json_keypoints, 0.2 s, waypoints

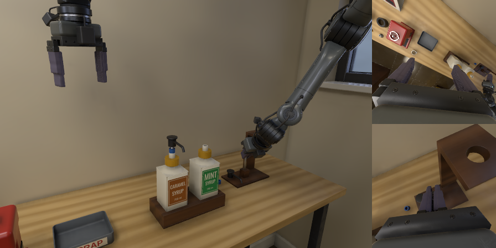R 516 -194 106, 72 -1 -69, 0 -100 0, 8. L 326 369 429, 4 0 -100, 59 -81 2, 94. Base. Camera -289 283 485, 93 -26 -27, -26 -97 2
{"right": {"points": [429.6, -193.7, 188.9, 516.1, -180.5, 105.6, 515.9, -208.1, 105.7]}, "left": {"points": [321.6, 369.7, 549.4, 359.6, 323.3, 430.9, 292.1, 415.1, 428.1]}, "base": [0.0, 0.0, 0.000]}

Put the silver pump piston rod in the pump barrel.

{"right": {"points": [425.0, -184.4, 239.1, 511.3, -175.1, 155.7, 511.2, -195.1, 155.8]}, "left": {"points": [321.8, 369.5, 549.3, 359.8, 323.0, 430.8, 292.2, 414.8, 427.9]}, "base": [0.2, 0.1, 0.000]}
